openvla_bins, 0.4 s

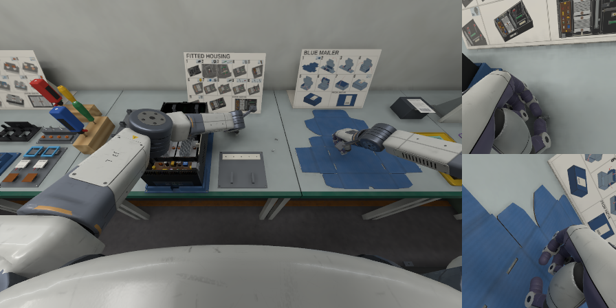R 493 -28 725, 25 54 80, -13 -80 58, 9, tips 17 30 107, 18 64 108, 6 44 74, -10 40 66, -21 39 60. L 18 -118 841, 24 46 86, 55 66 -51, 0, tips 18 -35 106, 19 -55 108, 7 -44 67, -10 -42 60, -21 -40 54. Base. Head 0 54. Camera 611, 0 -58 -81

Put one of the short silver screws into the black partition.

128 128 128 128 128 128 25 128 128 128 128 128 128 128 128 128 128 128 128 128 128 128 128 122 119 128 128 128 1 128 128 128 128 128 128 128 128 128 128 128 129 128 128 129 128 128 128 128 128
